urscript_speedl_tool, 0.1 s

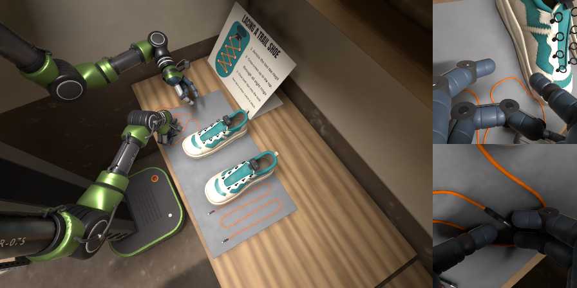R -196 790 392, 7 100 -4, -35 -1 -94, 14, tips 0 -16 129, 12 15 131, -12 15 130. L -95 674 511, 60 70 -38, -10 -41 -91, 15, tips 0 34 145, 12 -18 147, -12 21 97. Base. Camera 800, 0 91 41, 100 0 0

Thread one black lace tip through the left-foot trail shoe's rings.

speedl(in_tool([0.000, 0.000, 0.000, 0.00, 0.00, 0.00]), a=5) # right
rq_move(226) # right
set_thumb([0.000, 0.000, 0.000]) # right
set_index([0.000, 0.000, 0.000]) # right
set_middle([0.000, 0.000, 0.000]) # right
speedl(in_tool([0.000, 0.000, 0.000, 0.00, 0.00, 0.00]), a=5) # left
rq_move(224) # left
set_thumb([0.000, 0.000, 0.000]) # left
set_index([0.000, 0.000, 0.000]) # left
set_middle([0.000, 0.000, 0.000]) # left
set_base([0.000, 0.000, 0.00])
